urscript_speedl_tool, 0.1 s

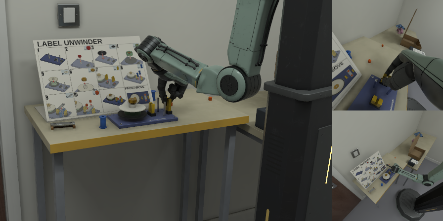R 23 454 1546, -14 95 29, 86 -3 50, 0, tips 19 44 148, 21 70 150, 8 54 76, -13 51 68. Base. Camera 1372, 1 31 95, 100 -4 0

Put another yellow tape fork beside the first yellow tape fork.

speedl(in_tool([-0.006, -0.002, 0.019, 0.00, 0.00, 0.00]), a=5)
rq_move(255)
set_thumb([0.000, 0.000, 0.000])
set_index([0.000, 0.000, 0.000])
set_middle([0.000, 0.000, 0.000])
set_ring([0.000, 0.000, 0.000])
set_base([0.000, 0.000, 0.00])
